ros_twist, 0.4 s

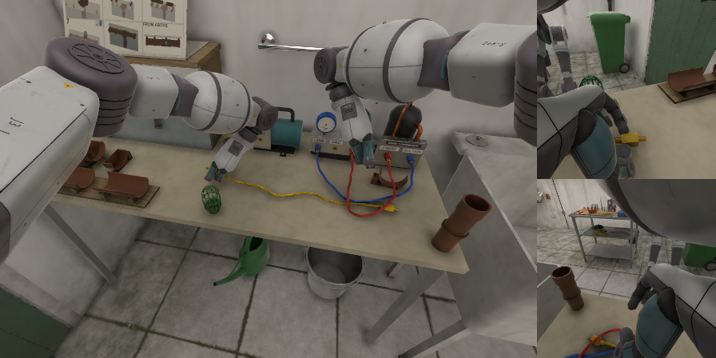R 792 -98 183, 8 -50 -86, -100 -4 -7, 20, tips 24 30 134, 25 86 136, 9 54 92. L 771 359 31, 6 51 -86, 100 0 7, 4, tips 22 -39 133, 30 -72 133, 9 -54 81. Base. Head 16 43. Camera 223 22 592, 70 19 -69, 27 -96 0

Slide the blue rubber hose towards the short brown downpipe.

right_twist: {linear: {x: 0.000, y: 0.000, z: 0.000}, angular: {x: 0.00, y: 0.00, z: 0.00}}
right_gripper: {position: 0.020}
right_thumb: {thumb_x: 0.000, thumb_y: 0.000, thumb_z: 0.000}
right_index: {index_x: 0.000, index_y: 0.000, index_z: 0.000}
right_middle: {middle_x: 0.000, middle_y: 0.000, middle_z: 0.000}
left_twist: {linear: {x: 0.000, y: -0.001, z: 0.019}, angular: {x: 0.00, y: 0.00, z: 0.00}}
left_gripper: {position: 0.000}
left_thumb: {thumb_x: -0.001, thumb_y: 0.010, thumb_z: 0.005}
left_index: {index_x: -0.001, index_y: -0.008, index_z: 0.005}
left_middle: {middle_x: 0.000, middle_y: -0.003, middle_z: -0.003}
cmd_vel: {linear: {x: 0.000, y: 0.000}, angular: {z: 0.000}}
head: {pan: 0.00, tilt: 0.00}
